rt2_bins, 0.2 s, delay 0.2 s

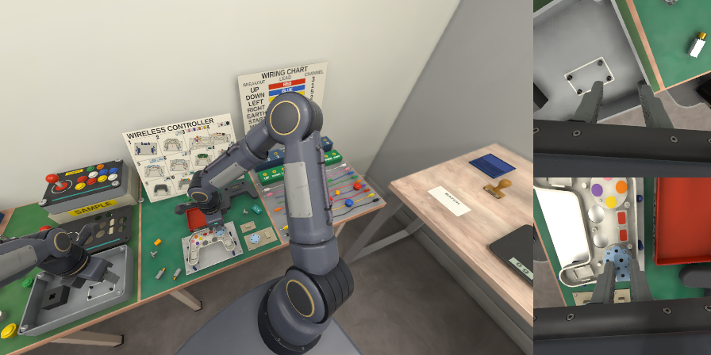R 422 -115 874, 0 0 -100, 97 -25 0, 16. L 454 231 889, 0 0 -100, -71 -71 0, 45. Base. Camera 36 -47 1528, 53 -40 -75, -60 -80 0

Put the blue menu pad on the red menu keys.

0 130 134 122 128 128 128 224 128 128 128 128 128 128 151 128 128 128
